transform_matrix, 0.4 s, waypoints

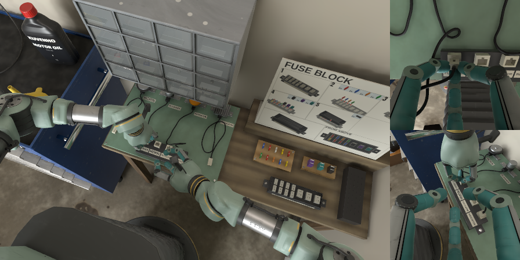R 410 -22 952, 33 80 -50, 71 -56 -43, 29, tips 0 -22 146, 20 11 147, -20 11 147. L 481 102 835, 8 2 -100, 51 -86 3, 4, tips 0 13 145, 13 -8 145, -1 0 144. Base. Camera 233 -192 1721, 37 14 -92, 34 -94 -1
right matrix: 0.626 0.707 0.328 0.410 0.210 -0.559 0.802 -0.022 0.751 -0.434 -0.499 0.952; gripper: 0.029; thumb: 0.000 -0.022 0.146; index: 0.020 0.011 0.147; middle: -0.020 0.011 0.147
left matrix: 0.855 0.512 0.080 0.481 0.512 -0.859 0.019 0.102 0.078 0.025 -0.997 0.835; gripper: 0.004; thumb: 0.000 0.013 0.145; index: 0.013 -0.008 0.145; middle: -0.001 0.000 0.144
base: 0.000 0.000 0.000

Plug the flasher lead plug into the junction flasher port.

right matrix: 0.626 0.707 0.329 0.410 0.210 -0.559 0.802 -0.022 0.751 -0.433 -0.499 0.952; thumb: 0.000 -0.022 0.147; middle: -0.020 0.011 0.146
left matrix: 0.855 0.512 0.080 0.481 0.513 -0.858 0.019 0.102 0.078 0.025 -0.997 0.838; gripper: 0.000; thumb: 0.000 0.001 0.139; index: -0.003 0.002 0.135; middle: 0.014 0.009 0.133
